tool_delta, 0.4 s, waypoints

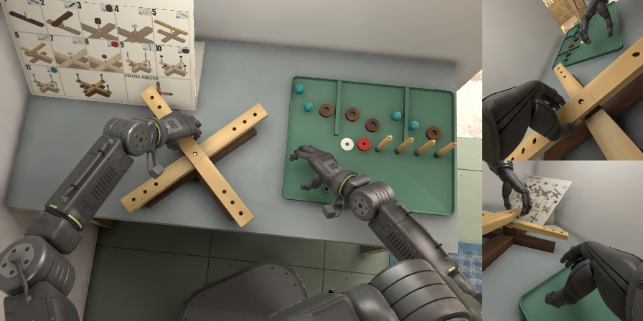R 132 1068 245, -49 87 2, -32 -21 92, 57, tips 12 4 105, 17 73 105, 3 74 105, -11 74 102, -23 76 91. L -127 1034 309, 2 100 -2, -82 1 -58, 30, tips 13 -17 105, 17 -60 105, 3 -60 105, -10 -60 102, -23 -54 92. Base. Camera 1130, 0 97 25, 100 0 0

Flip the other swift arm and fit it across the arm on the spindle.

R500500500500500500501t500500500i500500500m500500500r500500500l500500500 L501500505500500501485t502470490i500517495m501511496r500504499l500499500 B500500500
